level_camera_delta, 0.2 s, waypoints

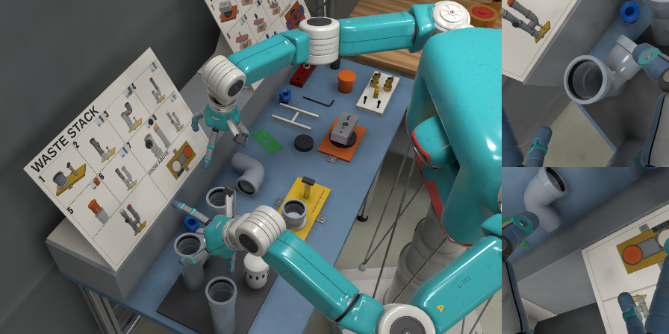R -74 905 892, -9 98 19, -95 -14 29, 105, tips 0 -59 123, 96 0 109, 0 59 123, -96 0 109. L -102 938 619, -56 73 39, 58 0 82, 107, tips 0 60 123, 96 0 108, 0 -60 123, -92 0 112. Base. Camera 1149, 0 75 66, 100 0 0

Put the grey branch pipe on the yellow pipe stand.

R500500500500500500501t500500500i501500499m500501500r499500499 L491518503500500500483t500489500i500500501m500511500r496500496 B500500500
